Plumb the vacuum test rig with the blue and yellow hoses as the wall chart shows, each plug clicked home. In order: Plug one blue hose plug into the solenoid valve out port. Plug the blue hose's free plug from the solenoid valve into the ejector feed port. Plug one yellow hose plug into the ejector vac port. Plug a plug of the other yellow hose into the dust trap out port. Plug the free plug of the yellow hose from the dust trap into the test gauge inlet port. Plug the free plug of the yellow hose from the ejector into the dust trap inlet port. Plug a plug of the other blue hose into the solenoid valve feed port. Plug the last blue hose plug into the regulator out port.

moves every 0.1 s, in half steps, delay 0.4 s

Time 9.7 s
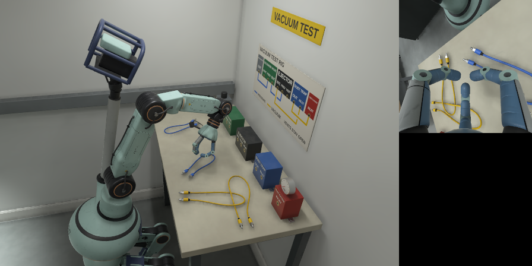C534 R504708509459582459557558558020t500482633i515509632m485509633e456635494

R499514498
R500506500498500501500
hold
hold
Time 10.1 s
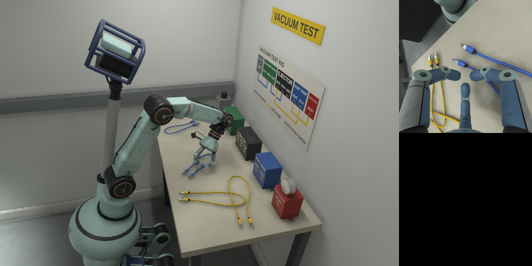C534 R504720508453575453553566553020t500482633i515509632m485509633e463640498

hold
R487512487503500497500
R475522474505500495500
R471524468508500494500
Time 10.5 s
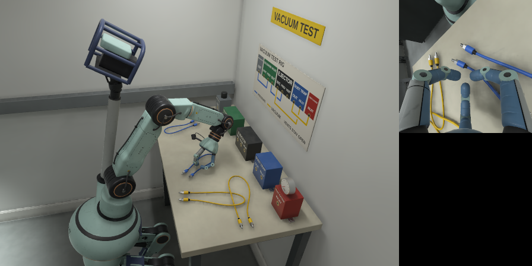C534 R504721508453574453553567552020t500482633i515509632m485509633e464641499

R474524473508500494500
R484522482
R492520492
R497518497
